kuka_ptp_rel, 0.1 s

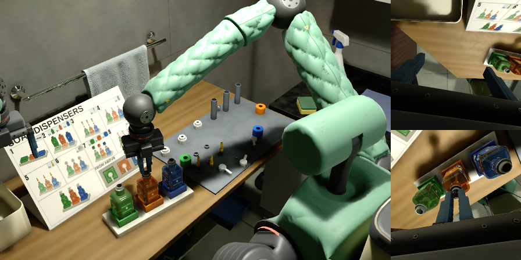R joints 135 3 -111 108 -49 65 -77, 531 228 985, 1 0 -100, -27 -96 0, 11. L joints 137 76 -106 105 -71 115 -148, 598 557 1137, 0 0 -100, 0 -100 0, 110. Torso joints 461. Camera -268 643 1776, 64 -48 -59, -60 -80 -1

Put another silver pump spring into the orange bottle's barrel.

R: PTP_REL {A1 0.05, A2 -0.01, A3 -0.10, A4 -0.01, A5 0.06, A6 -0.07, A7 -0.10}
R: GRIP(8.5)
L: PTP_REL {A1 0.04, A2 -0.06, A3 0.03, A4 -0.07, A5 0.05, A6 0.07, A7 0.00}
SET_torso({t1 -1.0})
